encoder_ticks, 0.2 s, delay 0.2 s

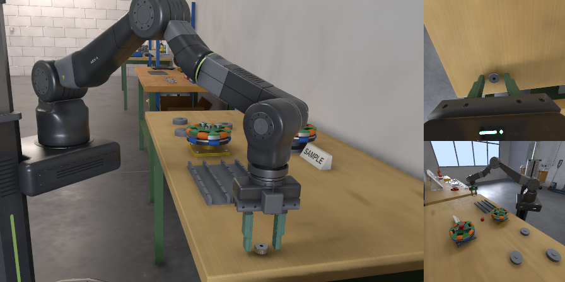R joints 91 73 38 0 70 -137, -14 -719 21, 0 0 -100, 72 -69 0, 44. Torso joints 480. Base. Camera -584 -1010 388, 78 56 -27, 59 -80 3
3079,2873,2475,2046,2842,489,44,480,0,0,2048

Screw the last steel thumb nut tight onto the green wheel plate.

3080,2873,2475,2047,2843,489,18,480,0,0,2048
